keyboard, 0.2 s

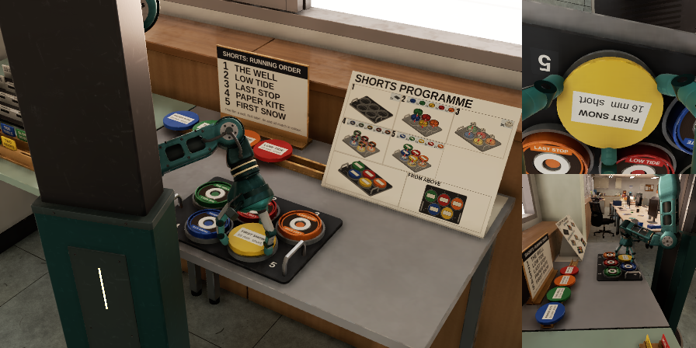R -41 917 1207, 1 100 0, -60 0 80, 99, tips 0 -57 152, 51 29 152, -49 28 152. Base. Camera 954, -1 53 85, 100 2 0

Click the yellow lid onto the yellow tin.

> a1 r6 x14 thumb 0 -24 5 index 31 18 12 middle -30 17 12
